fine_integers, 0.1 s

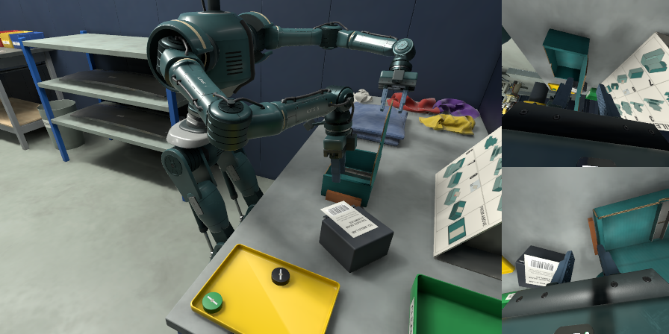R 493 -137 911, 15 -1 -99, 3 100 -1, 44. L 581 185 1011, 3 -64 -77, 100 0 3, 44. Base. Camera 594 -869 1341, -39 77 -50, 89 45 0
49304,-13718,91059,380,29861,-125,4360,58086,18522,101062,18226,17947,-6234,4401,0,0,0

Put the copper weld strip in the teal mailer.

49872,-13855,89860,389,29873,-151,2160,58100,18504,101050,18229,17949,-6226,4401,-4,-4,-1
